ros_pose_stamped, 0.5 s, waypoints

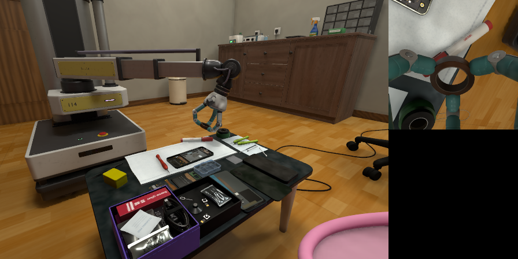R 596 376 336, -21 -35 -92, -98 4 20, 41, tips 0 -29 133, 24 13 131, -25 14 132. Camera 1163 -73 599, -77 54 -35, 58 82 0
pose: {position: {x: 0.5961, y: 0.3762, z: 0.3357}, orientation: {x: 0.690, y: -0.694, z: 0.051, w: 0.199}}
gripper: {position: 0.0413}
thumb: {thumb_x: 0.0000, thumb_y: -0.0294, thumb_z: 0.1327}
index: {index_x: 0.0245, index_y: 0.0134, index_z: 0.1314}
middle: {middle_x: -0.0249, middle_y: 0.0139, middle_z: 0.1315}

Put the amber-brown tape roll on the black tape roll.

pose: {position: {x: 0.5961, y: 0.3761, z: 0.3040}, orientation: {x: 0.689, y: -0.695, z: 0.052, w: 0.198}}
gripper: {position: 0.0267}
thumb: {thumb_x: 0.0000, thumb_y: -0.0164, thumb_z: 0.1257}
index: {index_x: 0.0075, index_y: 0.0034, index_z: 0.1214}
middle: {middle_x: -0.0069, middle_y: 0.0039, middle_z: 0.1205}
